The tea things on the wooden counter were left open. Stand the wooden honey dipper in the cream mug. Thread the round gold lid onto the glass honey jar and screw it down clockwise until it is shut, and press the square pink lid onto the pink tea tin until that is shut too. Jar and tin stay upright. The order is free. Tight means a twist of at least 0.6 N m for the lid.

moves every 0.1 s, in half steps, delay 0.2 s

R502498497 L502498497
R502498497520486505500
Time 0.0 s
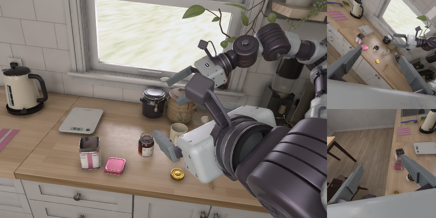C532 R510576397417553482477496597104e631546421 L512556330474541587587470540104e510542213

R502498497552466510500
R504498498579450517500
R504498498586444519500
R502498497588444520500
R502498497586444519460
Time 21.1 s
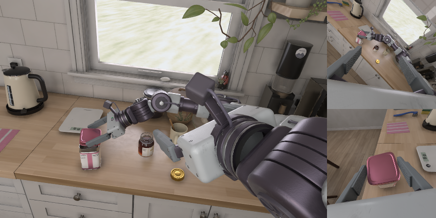C532 R437642419415551489481489598080e561603422 L512556330474541587587470540104e510541213

R500518500
R500516500502502501500
R501514498
R498508499
R491504499
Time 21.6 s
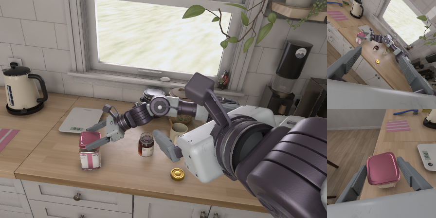C532 R436647420414551490482489598080e560605421 L512556330474541587587470540104e510541213

R490500501
R493498503
R499498506498500499500
R501502503494500494500
R502508501491500488500
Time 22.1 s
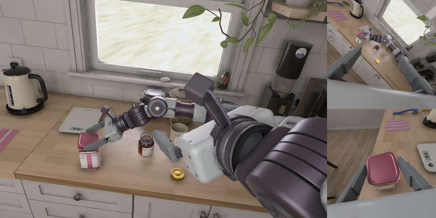C532 R434648421414551490482489598080e558606419 L512556330474541587587470540104e510541213

R502510497488500481500
R503508495488500481500
R506506494494500487500
hold
R507500497
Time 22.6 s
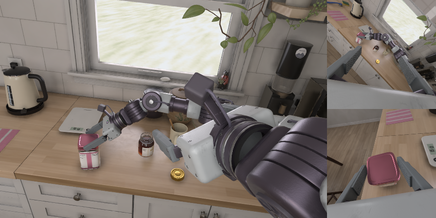C532 R434650421421559485481499598080e552603417 L512556330474541587587470540104e510541213

R507498497498500499500
hold
hold
R502506497
R502514497
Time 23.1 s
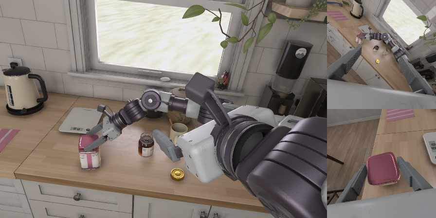C532 R435651421422560485481500598080e551602417 L512556330474541587587470540104e510541213

R502518497
R504520498
R504522498
R504524498
hold
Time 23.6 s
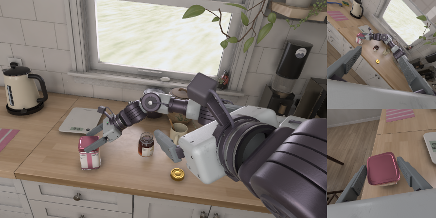C532 R434652421421559485481500598080e551603416 L512556330474541587587470540104e510541213

hold
R504512498
R504502498
R504494498
R504486498
R505484496
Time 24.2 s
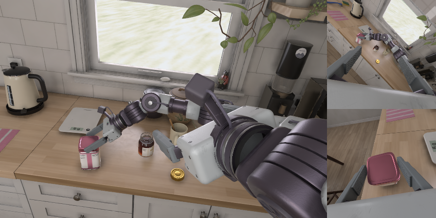C532 R434652421421559484481500598080e551603416 L512556330474541587587470540104e510541213

R505484496
hold
hold
hold
hold
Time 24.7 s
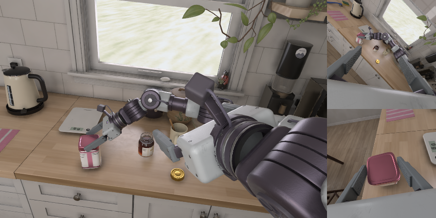C532 R434651421422561485481500598080e551602417 L512556330474541587587470540104e510541213

R502502497
R504508498501500503519
R505508496
hold
hold
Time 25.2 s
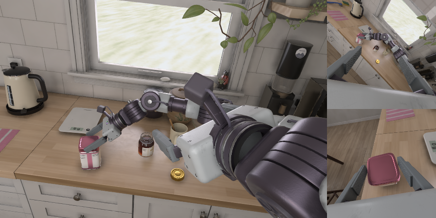C532 R434652421421560485481500598085e551602417 L512556330474541587587470540104e510541213

hold
hold
hold
hold
R510474499 L508518507501502503494
R521448501 L509538520502504504500
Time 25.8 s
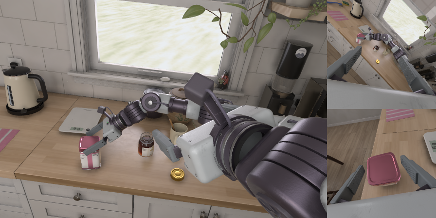C532 R434652421421560485481500598100e552603417 L512556330474541587587470540104e510541213

R536420503 L512566535505508508500
R551410500502498497478 L513582545506510510500
R575420496508494486500 L516594551506512510500
R599444487514488476500 L517596550506512510500
R618464482518484469500 L517598550506512510500
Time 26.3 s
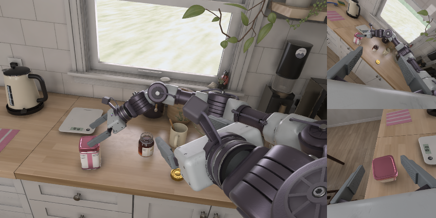C532 R440640421422560485481499598098e558597422 L513567336476538589590473535098e505550219

R628474481519482467500 L517598550507512511500
R632486481520482466500 L518598552507510511500
R632498481520482466500e533456515 L518598552507510511500e507658535
R628512481519482465500e530454513 L518596552507512511500e525662529
R625526481517480464500e526456511 L514598550507512511500
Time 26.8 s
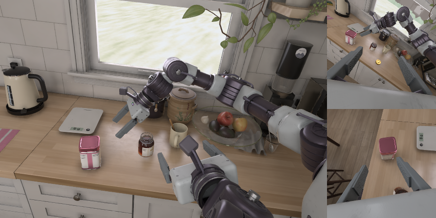C532 R467631419439578487469491595078e569586429 L516591350482532593595480525098e498581231

R621540481515478463500e519468507 L516598551506512510500
R618548482513478463500e518476506 L514596550506510510500
R615560483511478462500e515478502 L516596551507512511500
R614568484511480462500e511478502 L516598551507512511500
R611572485513478463500e504480500 L516598551507512511500
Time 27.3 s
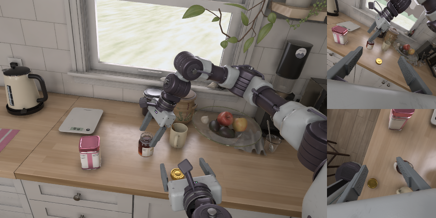C532 R496637415465593492451489587078e578577432 L520615363489527596598488515098e507616237

R609574486512480465500e500488500 L514598550507510511500
R596576487510482468500e492494498 L513596552507510511500
R576578490508486475500e485502498 L511596551507510511500
R545568494504490486500e484508495 L508594549505508508500
R524556495501496494500 L505590543
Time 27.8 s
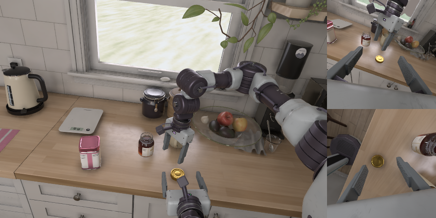C532 R522655412494600498436497576078e580573432 L524640376496521598600497505098e521636244

R508530498 L501570533
L503550523
R502498497 L500524512
L502510501
hold
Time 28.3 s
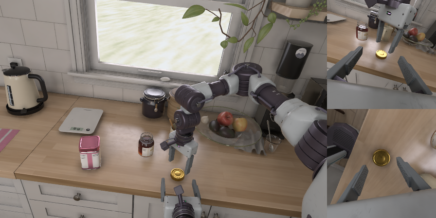C532 R527667412500600500432500574078e579575432 L525659387499519598600500501098e528642253

hold
R501498498
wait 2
L502496497
hold
L502496497
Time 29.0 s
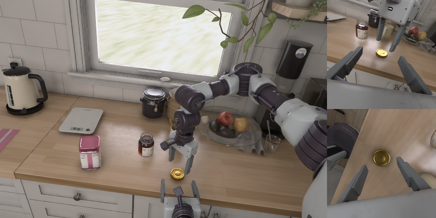C532 R527667412500600500432500574078e579575432 L525660387499519598600500501098e529643253

hold
hold
hold
R502516497
R502534497
R504546498
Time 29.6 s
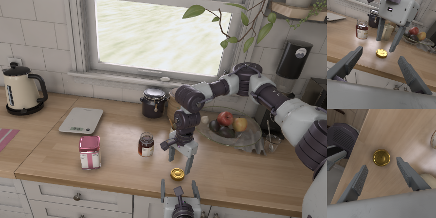C532 R527667412500600500432500574078e579575432 L525660387499519598600500501098e529643253

R501546498
R501540498
R502532497
R502518497
hold
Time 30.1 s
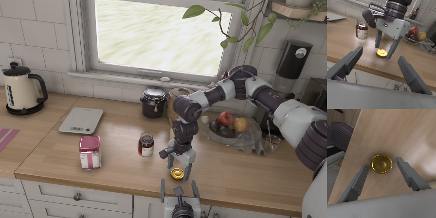C532 R527678411501600500432500574078e576578431 L525660387499519598600500501098e529643253

R501498498
R501496498500500500462
hold
hold
hold
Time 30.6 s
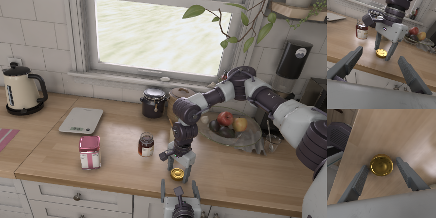C532 R527680412500600500432500574072e576579431 L525660387499519598600500501098e529643253

hold
hold
hold
hold
hold
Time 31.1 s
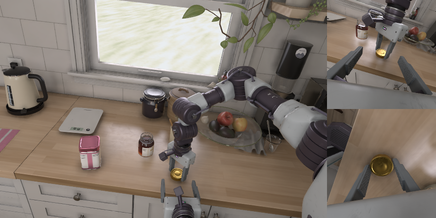C532 R527680411500600500432500574058e575579431 L525660387499519598600500501098e529643253

hold
R504478498
R504454498502500501500
R501424498
R495408504
R477406519e496466500
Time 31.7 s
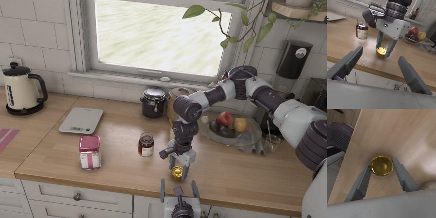C532 R527676412500600500432500574058e577578431 L525660387499519598600500501098e529643253

R460416536e476456493
R441430551e457444486
R430440563e444448481
R424454569e437458477
R426468570e427470470
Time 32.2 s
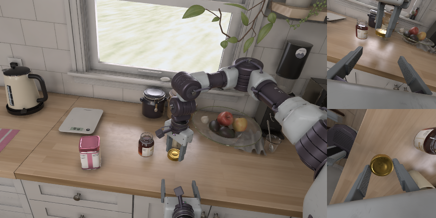C532 R521656418500600500432500574058e575569431 L525660387499519598600500501098e529643253

R422482572
R422492572
R431502561
R444508551
R467520532
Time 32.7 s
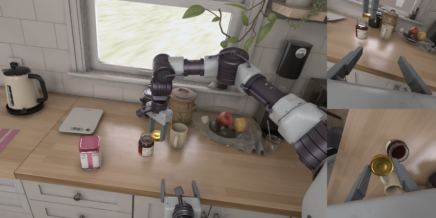C532 R501649435501600499432501574058e557562423 L525660387499519598600500501098e529643253

R486528515
R499522502
hold
R503500495
hold
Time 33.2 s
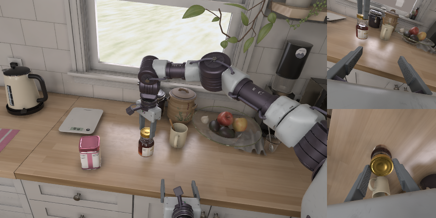C532 R493653443500600500432500574058e545565417 L525660387499519598600500501098e529643253

hold
hold
hold
R505498496
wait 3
R505502496
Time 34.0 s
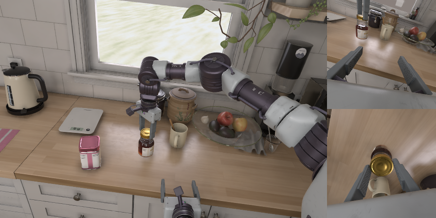C532 R493654443500600500432500574058e545565417 L525660387499519598600500501098e529643253

R506504494
R506508494
R505510496
R504510498
R504510498
hold
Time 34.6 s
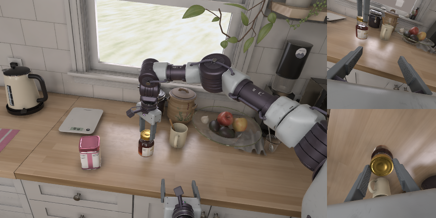C532 R493656443500600500432500574058e546566417 L525660387499519598600500501098e529643253

hold
hold
R504496498
R504486498
R504484498
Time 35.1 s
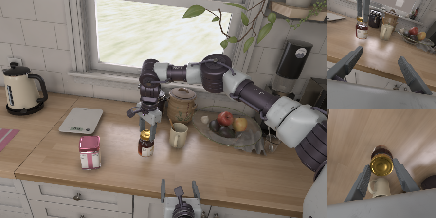C532 R493656443499600501432499574058e546567417 L525660387499519598600500501098e529643253

hold
hold
hold
hold
R502506497
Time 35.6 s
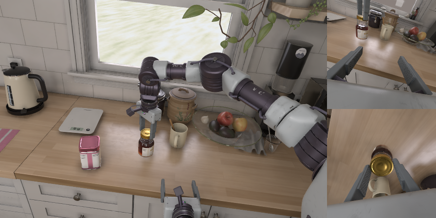C532 R493654443500600500432500574058e546565417 L525660387499519598600500501098e529643253

R502512497
R505512496
R505510496
hold
hold
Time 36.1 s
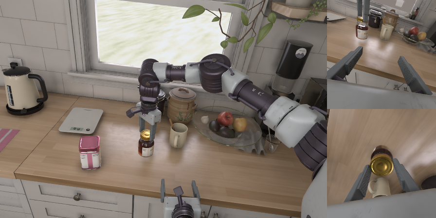C532 R493656443500600501432500574058e546566417 L525660387499519598600500501098e529643253

hold
hold
hold
hold
hold
hold
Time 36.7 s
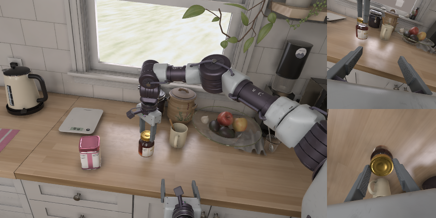C532 R493657443500600500432500574058e546567417 L525660387499519598600500501098e529643253

R505504496
R505512496500508500500
R505512496500546500500
R504510498500588500500
R504510498500614500500
R504510498500620500500
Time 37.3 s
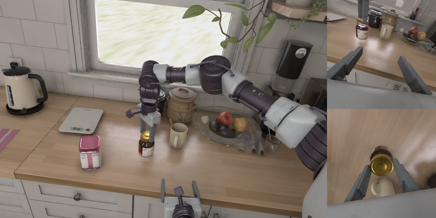C532 R493657443500600501447499585058e546568417 L525660387499519598600500501098e529643253

R505510496500620500500e495512497
R505510496500622500500e496508500
R505510496500622500500e495508497
R505510496500624500500e495510497
R505510496500624500500e495510497
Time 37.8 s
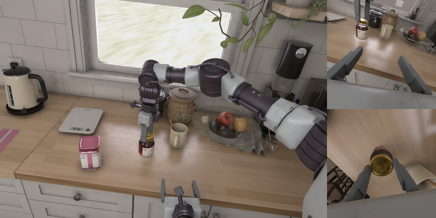C532 R493658443500600500542500591057e546570417 L525660387499519598600500501098e529643253

R503510495500622500500e492510493
R503510495500622500500e492506493
R503510495498622499500e490506497
R503510495500622500500e493510496
R503510495500622500500e493510496
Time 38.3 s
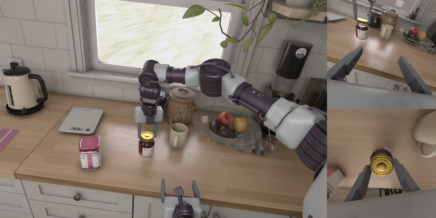C532 R493658443500600501599500512057e546570417 L525660387499519598600500501098e529643253

R503510495500622500500e493510496
R503510495498624499500e490504497
R501510494498622499500e489508496
R501510494500624500500e492510493
R501510494500622500500e493512496
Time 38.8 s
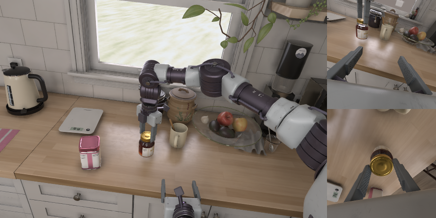C532 R494658443500600500562501422057e546570417 L525660387499519598600500501098e529642253

R501510494500616500500e491508495
R501510494498578499500
R500508496500534500500
R500508496500508500500
hold
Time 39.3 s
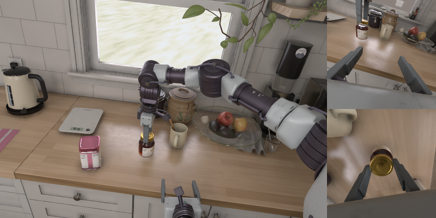C532 R494658443500600500483500401057e545571417 L525660387499519598600500501098e529642253

hold
R500504496
R501496494
R508480486
R517464475499496502500e529470515
R535460453499482502500e549466527
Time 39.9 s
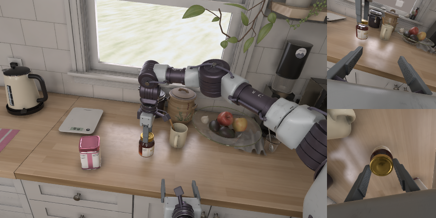C532 R494658443500600501482501402058e546571417 L525660387499519598600500501098e529642253

R555470431500470500500e562470532 L506496494
R568480413500462500500e568482534
R573490404498460499500e563494528
R574494400498458499500e558502523
R571496400498460499500e544508517
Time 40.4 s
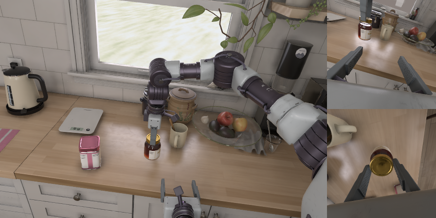C532 R502653431500600501498501400058e559564425 L525660387499519598600500501098e529642253

R570498402498460499500e537506513
R569498408498462499500
R556504426498468499500
R541510447498476499500
R522520467498486499500
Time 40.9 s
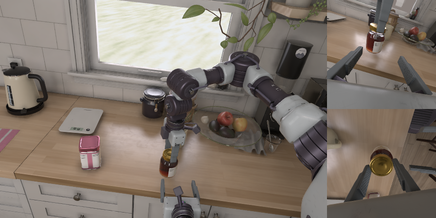C532 R519653409499600501531501405058e572565429 L524660387499519598600500501098e529643253

R514526480
R507518488
R504504493
hold
hold
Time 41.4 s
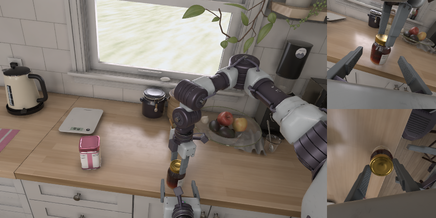C532 R525658401500600500542500409058e572568430 L524660387499519598600500501098e528643253

hold
hold
hold
R501496498
R498496499
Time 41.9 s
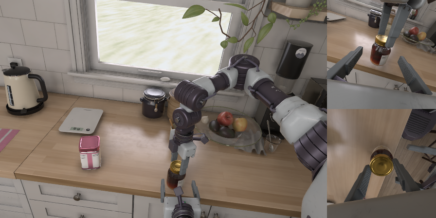C532 R525658401500600500542500409058e572568430 L524660387499519598600500501098e528643253

hold
R501496498
hold
hold
L503508514
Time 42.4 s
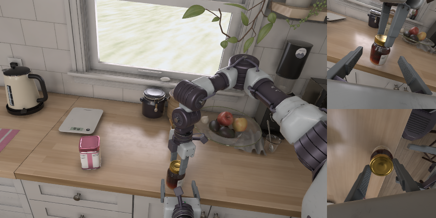C532 R524658401500600500542500409058e572568430 L524660387499519598600500501098e529643253

L503516530
L505522547
L503520550
L503518550
L502512548
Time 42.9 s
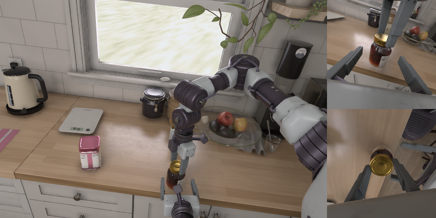C532 R524658401500600500542500409058e572568430 L525663392499519598600500501098e530643259

L503506541
L502502536
L502500520
hold
hold
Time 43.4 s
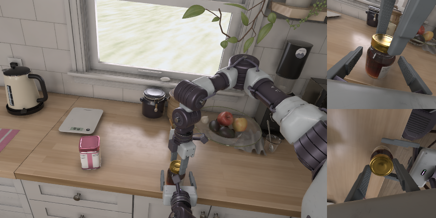C532 R524658401500600500542500409058e572568430 L525666404499519598600500501098e533641271

L502498497500500500460
L501498498500500500460
L501498498500500500460
L502498497502500501460
L502498497502500501465
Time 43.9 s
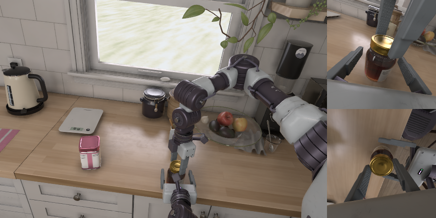C532 R524658401500600500542500409058e572568430 L525666405499519598600500501093e534641273

hold
hold
hold
hold
hold
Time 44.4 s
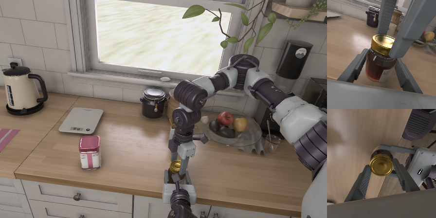C532 R524658401500600500542500409058e572568430 L524666405499519598600500501068e534641273

hold
hold
R501498498500534500500
R501498498500568500500
R501498498500588500500e497500501
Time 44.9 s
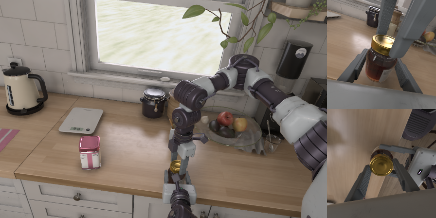C532 R524658401500600500541500409057e572568430 L524666405499519598600500501068e534641273

R501498498502586501500
R499498497501560503500
R499498497501532503500
hold
hold
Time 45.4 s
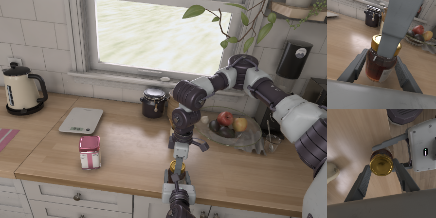C532 R525658401500600500487500401058e572568430 L525666405501519598600500499068e534639273

hold
R499498497499502502500
R501496498499496502500 L502496497500494500530
R501496498499496502500
hold
hold
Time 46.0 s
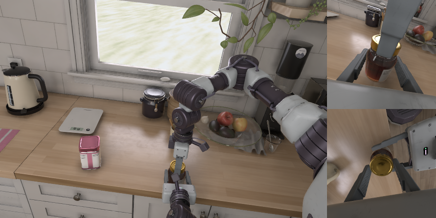C532 R524658401500600500487500401058e572568430 L525666405500519598600500500072e534639273

hold
hold
R501494498 L500498496
R495478504 L501494479
R487464518502504501500 L502488457
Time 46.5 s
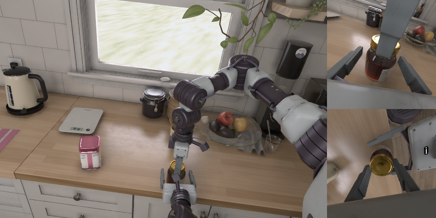C532 R524658401500600500488500401057e572568430 L525666405499519598600500501098e534640273

R469464540502516501500 L503478432497500501500
R454476561501528498500 L504472419493500500500
R438486580500536500500e466490487 L503466418484500500500
R431492592502538501500e456490483 L502464422472502500500
R431494596503538502500e451488480 L503464429468502499500
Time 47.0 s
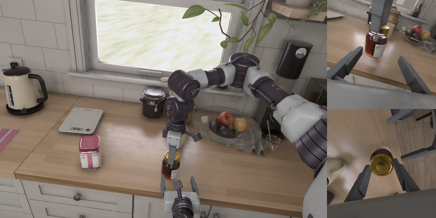C532 R517653411501600499476499403057e571566429 L525662392499522597600500501098e530641261

R431494596503538502500 L503462437468500499500
R433496593502538501500 L504472446474500501500
R437496586502536501500 L503478460481500500500
R450502568503530502500 L502488478488502500500
R464508548503522502500
